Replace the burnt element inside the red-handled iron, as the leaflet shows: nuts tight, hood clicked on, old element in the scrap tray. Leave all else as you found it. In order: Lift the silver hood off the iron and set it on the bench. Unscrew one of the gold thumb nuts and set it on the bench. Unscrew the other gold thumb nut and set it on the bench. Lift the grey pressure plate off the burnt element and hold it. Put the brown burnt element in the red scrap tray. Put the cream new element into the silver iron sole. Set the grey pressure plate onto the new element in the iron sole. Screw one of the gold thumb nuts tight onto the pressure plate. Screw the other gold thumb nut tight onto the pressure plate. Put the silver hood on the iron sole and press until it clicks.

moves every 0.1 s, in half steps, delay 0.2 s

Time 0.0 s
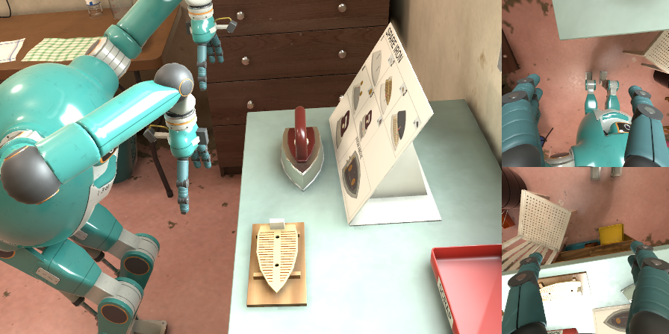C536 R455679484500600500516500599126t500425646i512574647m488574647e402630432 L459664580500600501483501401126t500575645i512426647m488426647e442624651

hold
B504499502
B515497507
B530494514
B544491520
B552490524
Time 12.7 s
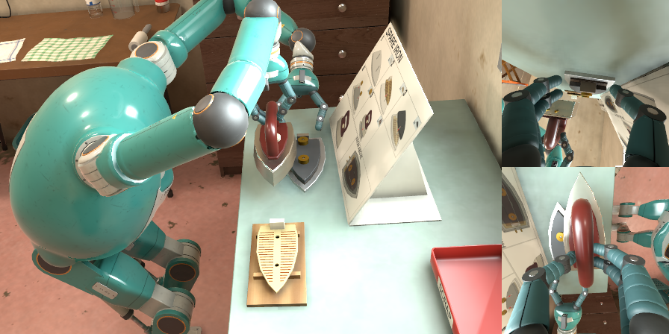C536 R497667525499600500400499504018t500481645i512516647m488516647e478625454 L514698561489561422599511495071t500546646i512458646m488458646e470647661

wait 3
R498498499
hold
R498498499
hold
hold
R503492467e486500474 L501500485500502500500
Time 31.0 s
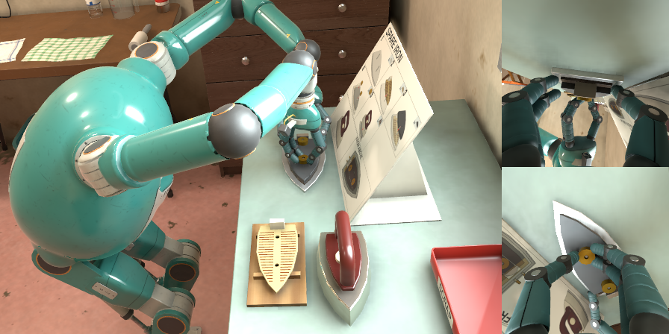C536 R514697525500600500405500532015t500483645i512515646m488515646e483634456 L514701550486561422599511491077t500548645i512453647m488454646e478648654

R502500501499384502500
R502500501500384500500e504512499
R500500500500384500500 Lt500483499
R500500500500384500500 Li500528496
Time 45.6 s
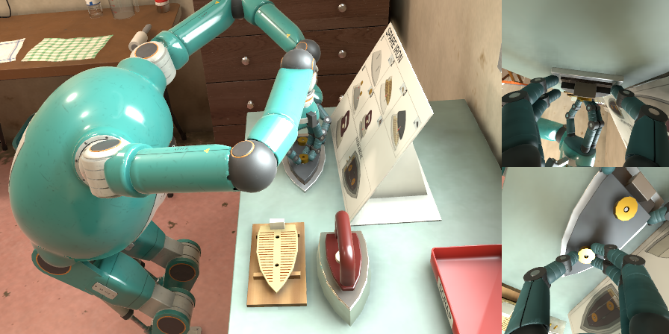C536 R514696525500600500572500569016t500482645i512516647m488515646e488650455 L514701550486561422599511491077t500548645i512453647m488454646e478648654

R502500501499492502500t500498500i500502500m500502500
R502502501500498500500t500497500i500502500m500502500
hold
hold
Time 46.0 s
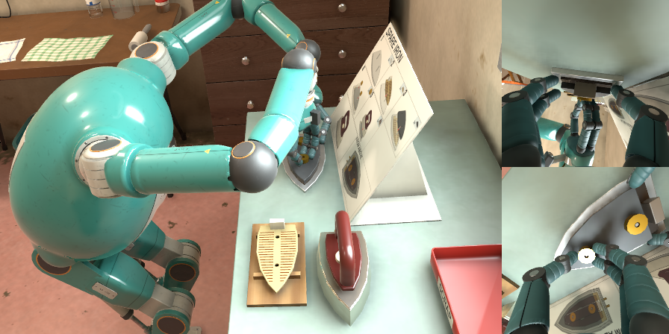C536 R514696525500600500555500583021t500480645i512519647m488518646e489651455 L514701550486561422599511491077t500548645i512453647m488454646e478648654

R502496501500524500500t500501500
R500492500500552500500t500501500i500501500m500501500
R499494502500578500500t500500501e496486499
R501498503500600500500t500499500m500501500
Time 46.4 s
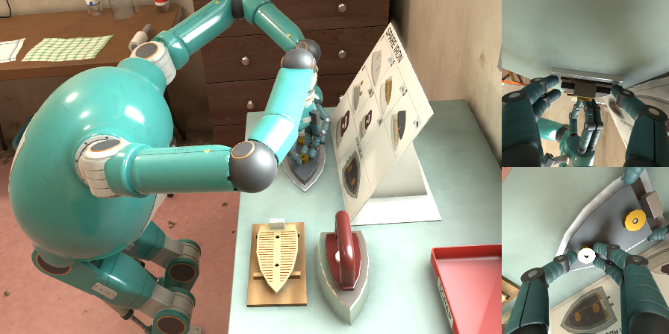C536 R514695525500600500570500571022t500480645i512520647m488519646e488650455 L514701550486561422599511491077t500548645i512453647m488454646e478648654

R502500501500610500500t500499500m500501500
R502500501500612500500e494482498
R501502503500610500500
R501500503500610500500
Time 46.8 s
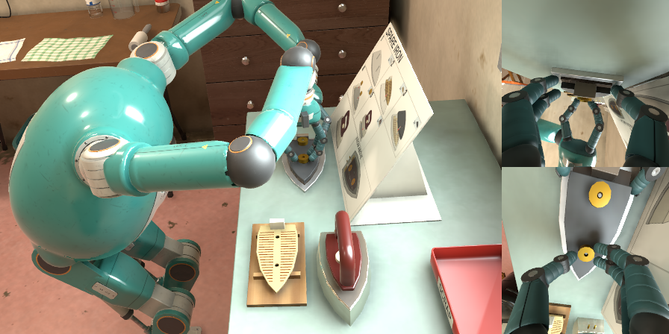C536 R513695525500600500600500501024t500479645i512521647m488520646e488647455 L514701550486561422599511491077t500548645i512453647m488454646e478648654

R501500503501612498500e494484498 Lt500473497
R502500501501612498500
R502500501502612501500
R504502501502612501500e495482502
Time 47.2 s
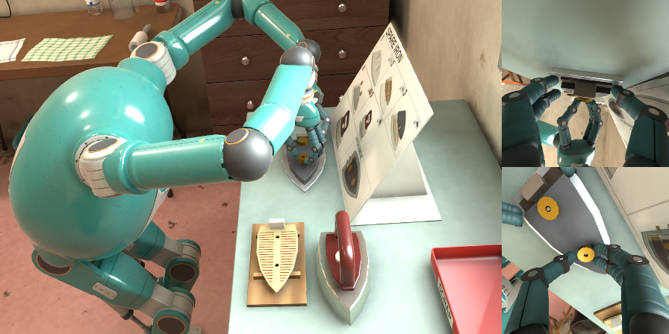C536 R513695525501600500567499426024t500479645i512521647m488520647e487643455 L514701550486561422599511491077t500548645i512453647m488454646e478648654

R504500501500612500500
R502500501500612500500
R503502499500612500500
R503502499500612500500e493480502
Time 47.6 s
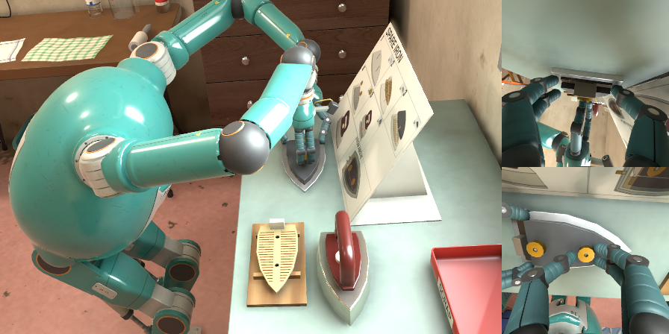C536 R514695525500600500490500401024t500479645i512521647m488520647e486640456 L514701550486561422599511491077t500547646i512453647m488454646e478648654

R502500501500612500500
R502498501500612500500
R503500499500612500500
R503502499500610500500e492480504
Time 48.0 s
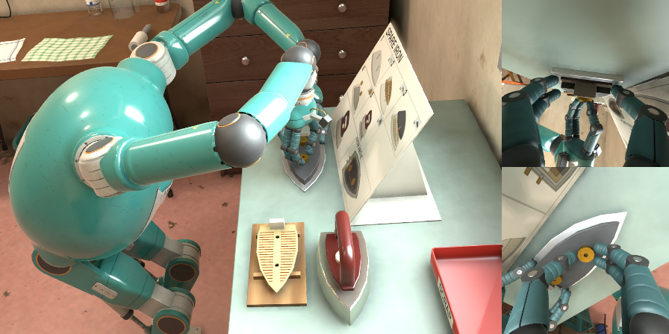C536 R514695525500600500419500442024t500479645i512521647m488520647e485636456 L514701550486561422599511491077t500547646i512453647m488454646e478648654

R503502499500612500500
R503504499500612500500
R501506498500612500500e493484502
R500508500500604500500t500504500i500495500m500496500
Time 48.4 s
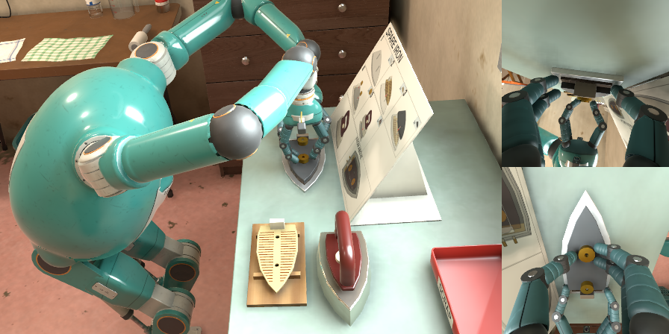C536 R514695525500600499401500511024t500479645i512521647m488520647e483633457 L514701550486561422599511491077t500547646i512453647m488454646e478648654

R500506500500562500500i500494500m500495500
R500504500500516500500t500504500i500494500
R501502498500496500500t500499500i500499499m500495500
R503502499500486500500t500505498i500496498m500497499
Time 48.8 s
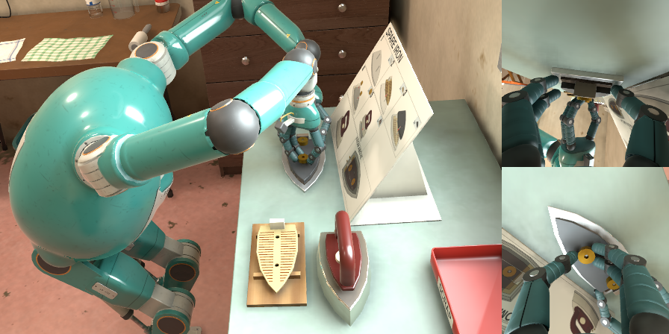C536 R514696525500600499423500564019t500481646i512517647m488517647e482631457 L514701550486561422599511491077t500547646i512453647m488454646e478648654

R502502501500448500500t500510496i500492497m500494497e503506499
R502502501500408500500t500514495i500489496m500491496
R502502501500388500500i500489496
R502500501500384500500t500508497i500492497m500495498e507516498
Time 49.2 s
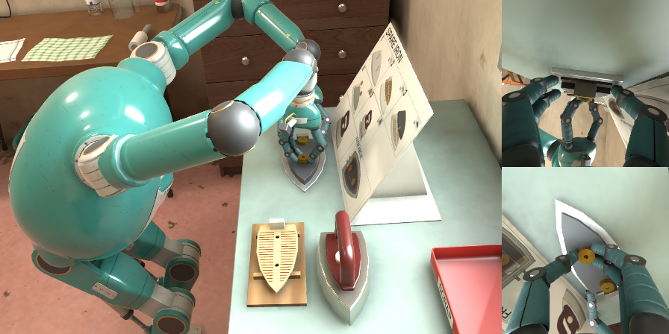C536 R514696525500600500405500531017t500482645i512517647m488515646e483632457 L514701550486561422599511491077t500547646i512453647m488454646e478648654

R502500501499384502500
R502502501500384500500t500509497
R500502500500384500500
R500502500500384500500i500491497m500494498
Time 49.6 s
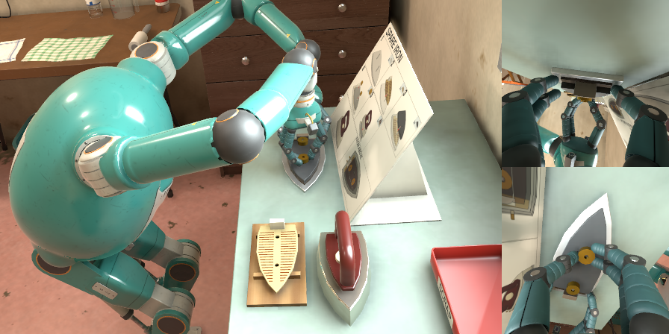C536 R514696525500600500415500447017t500482645i512517646m488516646e485637456 L514701550486561422599511491077t500547646i512453647m488454646e478648654

R500502500500384500500t500510496e504512499
R500500500500386500500t500511496m500493498
R500500500498386499500t500512495i500490496m500492497
R500502500500384500500
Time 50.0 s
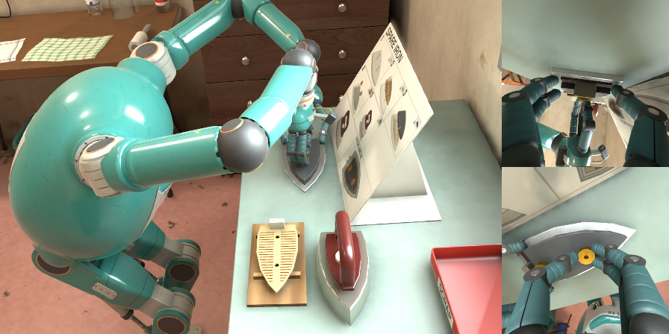C536 R514696525500600500485500401016t500482645i512516646m488515646e486640455 L514701550486561422599511491077t500547646i512453647m488454646e478648654

R500502500500384500500
R501500498500384500500e503514497
R501500498500384500500
R501502498499386502500
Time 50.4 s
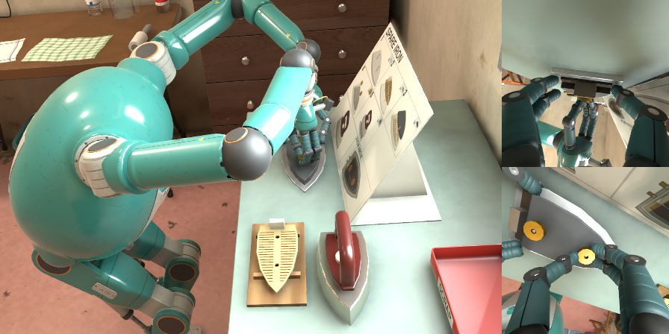C536 R513696525501600500566500425016t500483645i512516646m488515646e487644455 L514701550486561422599511491077t500547646i512453647m488454646e478648654

R501500498498384499500e503510499
R503500499500384500500
R503498499500386500500
R503496499500384500500
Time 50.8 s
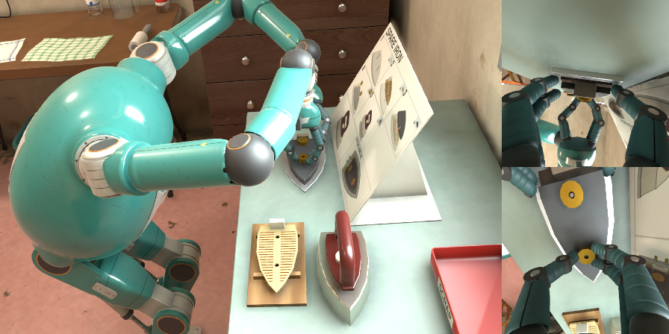C536 R513696525500600501600500501016t500483645i512516646m488515646e488647454 L514701550486561422599511491077t500548646i512453647m488454646e478648654

R501494498500382500500e503508503
R503494499498392499500
R502496501500432500500 Lt500473496
R502500501499476502500
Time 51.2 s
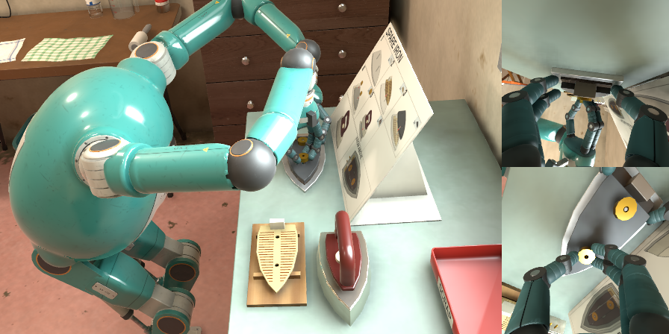C536 R514695525500600501565499576016t500483645i512516646m488515646e488650455 L514701550486561422599511491077t500547646i512453647m488454646e478648654

hold
hold
R499490497500506500500
R498480493500520500500
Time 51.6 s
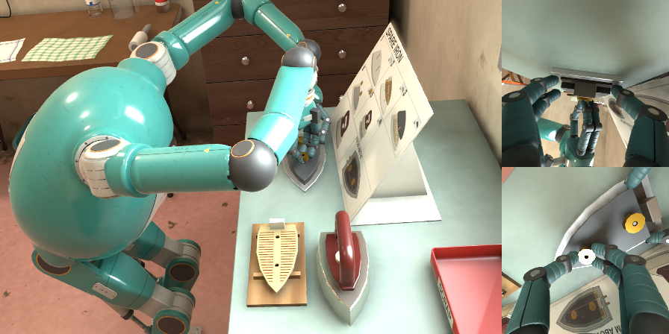C536 R514695525499600500557500582016t500483645i512516646m488515646e489650455 L514701550486561422599511491077t500547646i512453647m488454646e478648654

R494486481500554500500
R487498470500588500500e483484471
R485506465500606500500e477480462 Lt500472496
R485506465500608500500
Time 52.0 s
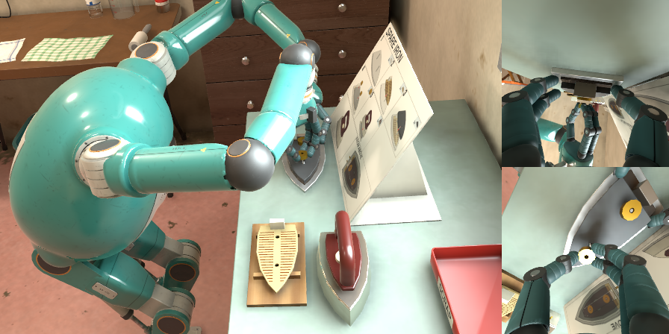C536 R512692521500600500583500555016t500483645i512517646m488515646e486648451 L514701550486561422599511491077t500547646i512453647m488454646e478648654

R485506465500608500500
R485506463500608500500
R485506463500608500500e474488466
R485506465500610500500e473482469
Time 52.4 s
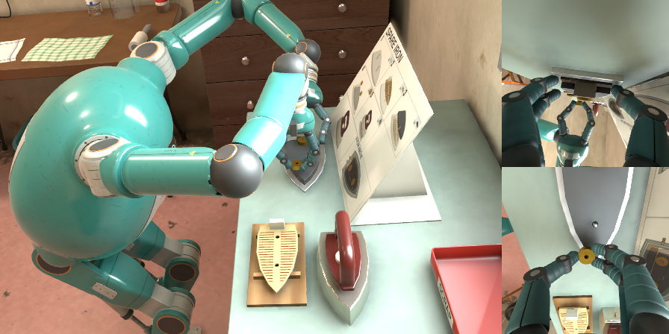C536 R508693513500600500597500478016t500483645i512517646m488515646e481645443 L514701550486561422599511491077t500547646i512453647m488454646e478648654

R485506465500608500500
R485506465500608500500
R485506463499608502500
R487506464500608500500e470488471
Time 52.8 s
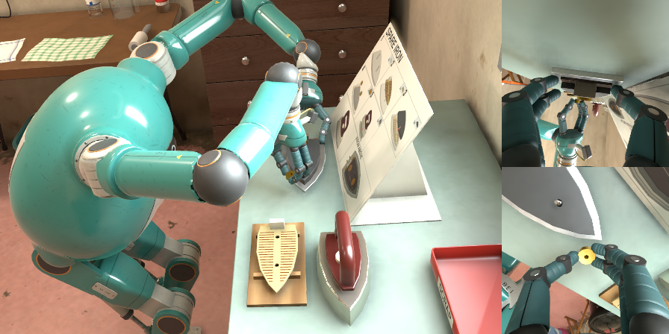C536 R505695505500600500550500414016t500483645i512517646m488515646e475643436 L514701550486561422599511491077t500547646i512453647m488454646e478648654

R486506466500608500500e469488472
R485506465500608500500e469492472
R485508465500608500500e469496472
R486508468500604500500e469494474
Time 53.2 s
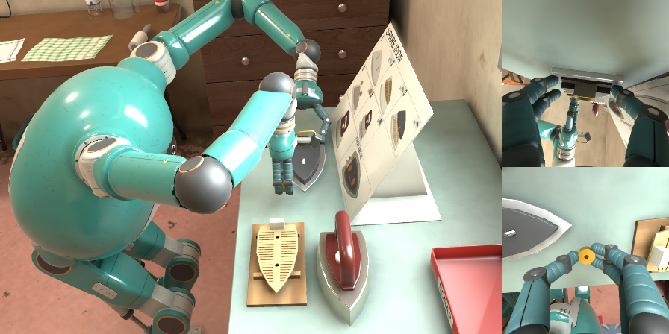C536 R502696498500600500482500402016t500483645i512517646m488515646e470641431 L514701550486561422599511491077t500547646i512453647m488454646e478648654

R490518475499578502500
R495528484500548500500
R499528491500522500500
R499520497
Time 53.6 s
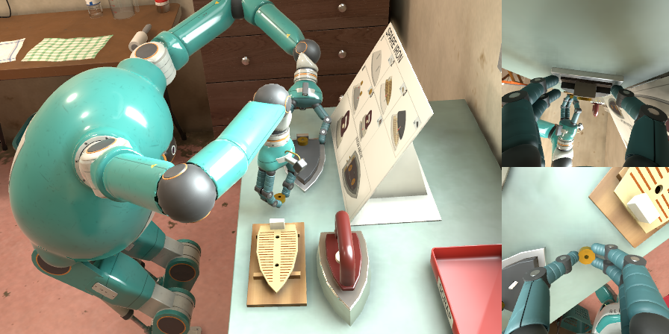C536 R499700492500600500423500436016t500483645i512516646m488515646e464641425 L514701550486561422599511491077t500547646i512453647m488454646e478648654

R500512500
R502504501500500500500
hold
hold
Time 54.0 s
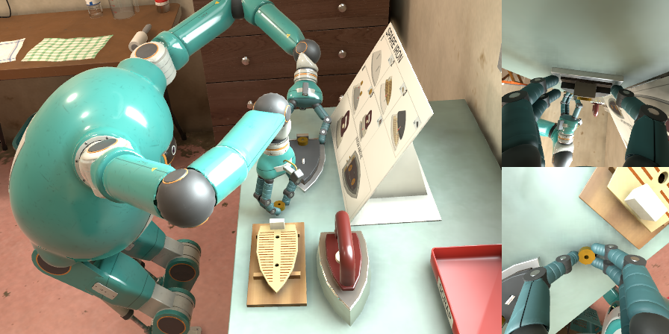C536 R499703491500600500421500438016t500483645i512516646m488515646e464642425 L514701550486561422599511491077t500547646i512453647m488454646e478648654

Rt500509497i500492498m500494498
Rt500503499i500497499m500498499
Rt500499500i500501500m500501500
Rt500498500i500502500m500502500
hold
Rm500501500
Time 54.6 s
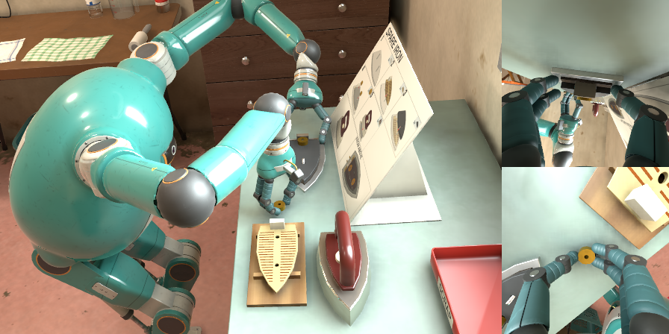C536 R499702491500600500421500438020t500481645i512518646m488517646e464642425 L514701550486561422599511491077t500547646i512453647m488454646e478648654

hold
Ri500501500
hold
hold
R502484505500504500500t500501500i500499500m500499500
